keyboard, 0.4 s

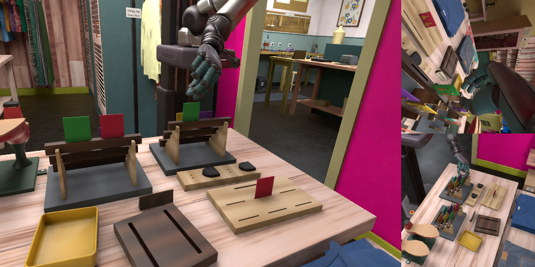R -12 141 649, -57 76 -31, 39 -8 -92, 14, tips 15 33 125, 24 61 125, 7 62 125, -10 40 66, -21 39 59. Base. Camera 355, 2 36 93, 100 -6 0

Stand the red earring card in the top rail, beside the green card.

> a3 r2 s3 i2 q1
